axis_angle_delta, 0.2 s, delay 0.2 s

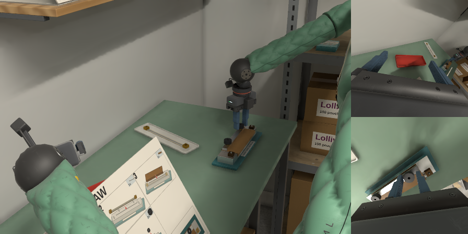R 540 -506 890, 0 0 -100, -41 -91 0, 35. L 719 269 1129, 58 -72 -38, -70 -68 22, 110. Base. Camera 116 865 1584, 41 -81 -42, -90 -44 -3

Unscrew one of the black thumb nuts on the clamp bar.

right position: 0.1 0.0 0.0; rotation: 0.00 0.00 -1.00 51.5
left position: 0.0 0.0 0.0; rotation: -0.96 0.27 0.02 0.1
base: 0.0 0.0 0.0
